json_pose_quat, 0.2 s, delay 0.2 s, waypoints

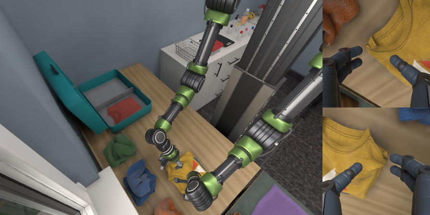R 514 -5 76, -3 10 -99, 39 -91 -10, 48, tips 0 -33 146, 12 32 146, -12 32 147. L 530 136 76, 2 -4 -100, -80 -61 1, 48, tips 0 33 146, 12 -32 147, -12 -32 147. Base. Camera 789 193 942, -44 -47 -77, -76 65 3
{"right": {"position": [0.514, -0.005, 0.076], "rotation": [0.050, -0.978, -0.200, 0.005], "gripper": 0.048, "thumb": [0.000, -0.033, 0.146], "index": [0.012, 0.032, 0.146], "middle": [-0.012, 0.032, 0.147]}, "left": {"position": [0.530, 0.136, 0.076], "rotation": [0.016, 0.896, -0.444, 0.017], "gripper": 0.048, "thumb": [0.000, 0.033, 0.146], "index": [0.012, -0.032, 0.147], "middle": [-0.012, -0.032, 0.147]}, "base": [0.000, 0.000, 0.000]}

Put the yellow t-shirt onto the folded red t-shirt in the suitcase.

{"right": {"position": [0.514, -0.006, 0.047], "rotation": [0.060, -0.979, -0.194, 0.011], "gripper": 0.047, "index": [0.012, 0.032, 0.147]}, "left": {"position": [0.532, 0.136, 0.046], "rotation": [0.054, 0.894, -0.443, -0.028]}, "base": [0.001, 0.000, 0.000]}
